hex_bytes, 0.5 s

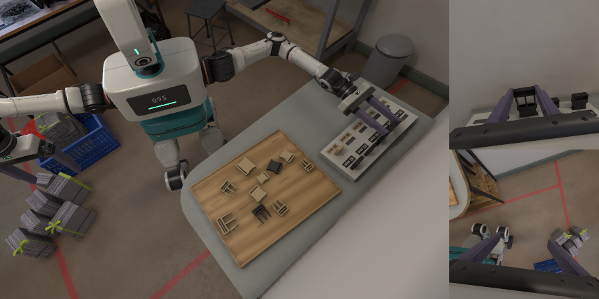R -589 601 289, 0 100 0, -97 0 -23, 128. L 491 721 469, 63 17 -75, -77 1 -64, 57. Base. Camera 833, -9 87 49, 99 11 0

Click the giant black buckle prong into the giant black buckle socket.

8008008008008008000007747FE816800800800A11800800800
